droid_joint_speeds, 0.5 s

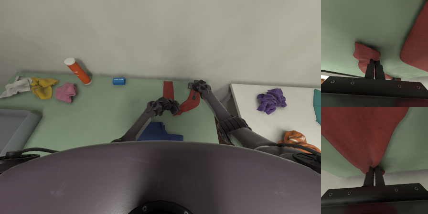R joints 31 15 -25 46 -7 -35 37, 700 -278 17, 62 -9 -78, 14 99 -1, 4. L joints 13 -8 -27 64 -29 -43 -10, 493 -136 17, 27 -56 -78, 90 44 0, 3. Torso joints 831. Base. Head 0 62. Camera 116 0 743, 47 0 -88, 0 -100 0

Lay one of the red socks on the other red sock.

[-0.09, 0.06, 0.04, 0.25, -0.03, -0.14, 0.03, 0.95, -0.05, 0.02, 0.02, 0.17, -0.06, -0.11, 0.05, 1.00, 0.000, 0.000, 0.000, 0.000, 0.00, 0.00]
